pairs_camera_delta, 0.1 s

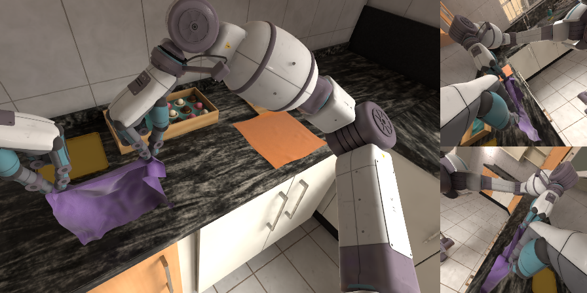R -150 8 502, -7 72 69, -84 33 -42, 0, tips 21 46 154, 26 62 154, 9 56 78. L -294 63 433, -7 71 70, -85 33 -42, 0, tips 22 -49 153, 24 -69 155, 9 -56 79. Base. Camera 662, 7 -72 -70

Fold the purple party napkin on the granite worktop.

R: position x=-1 y=+5 z=+8 thumb thumb_x=+3 thumb_y=+20 thumb_z=-7 index index_x=+4 index_y=-18 index_z=-7 middle middle_x=+0 middle_y=+0 middle_z=+0 | L: position x=-2 y=+6 z=+7 grip=+1 thumb thumb_x=+2 thumb_y=-18 thumb_z=-6 index index_x=+3 index_y=+17 index_z=-6 middle middle_x=+0 middle_y=+0 middle_z=+0 | base forward=+0 left=+0 turn_left=+0.0
